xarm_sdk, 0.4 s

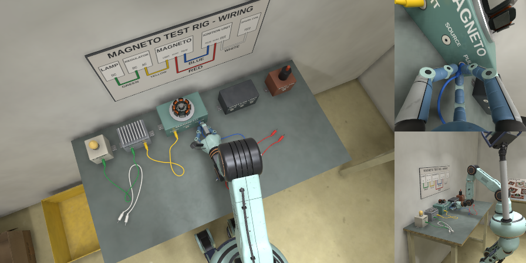R 545 -65 864, 92 0 -40, 20 -87 46, 8, tips 0 -14 145, 9 5 144, -12 4 145. Base. Camera 179 115 2003, 29 -13 -95, -38 -93 1
arm.set_servo_cartesian([544.6, -65.3, 864.2, 130.9, -52.7, 55.5])
arm.set_gripper_position(50)
arm.move_thumb(0.0, -13.9, 145.2)
arm.move_index(8.7, 4.9, 144.3)
arm.move_middle(-11.7, 4.5, 145.3)
base.move(0.0, 0.0, 0.0)

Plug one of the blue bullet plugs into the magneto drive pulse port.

arm.set_servo_cartesian([542.4, -65.5, 864.1, 131.0, -52.7, 55.4])
arm.set_gripper_position(71)
arm.move_thumb(0.0, -15.4, 144.7)
arm.move_index(10.4, 5.7, 144.2)
arm.move_middle(-13.2, 5.1, 144.8)
base.move(-0.1, 0.0, 0.0)
